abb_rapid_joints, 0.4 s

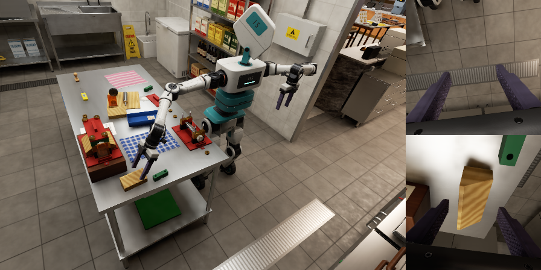R joints 85 89 -100 53 -105 61 -123, 310 -863 79, 4 -47 -88, 100 8 0, 85. L joints 107 36 -81 112 111 -102 80, 372 125 266, 0 0 -100, -1 100 0, 80. Torso joints 399. Base. Camera 1100 -1081 1005, -61 48 -63, 55 83 10
T_ROB_R: MoveAbsJ [84.8,88.8,-99.9,53.0,-104.6,60.7,-122.8], vmax, fine, tool0;
T_ROB_R: g_MoveTo 85.0;
T_ROB_L: MoveAbsJ [107.4,36.2,-80.9,111.9,110.8,-102.1,79.5], vmax, fine, tool0;
T_ROB_L: g_MoveTo 80.3;
Set_torso [398.7];
Set_base [0.0,0.0,0.0];

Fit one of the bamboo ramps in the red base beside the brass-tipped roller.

T_ROB_R: MoveAbsJ [75.8,80.9,-103.3,37.9,-91.4,51.6,-129.8], vmax, fine, tool0;
Set_base [-0.1,0.0,0.0];
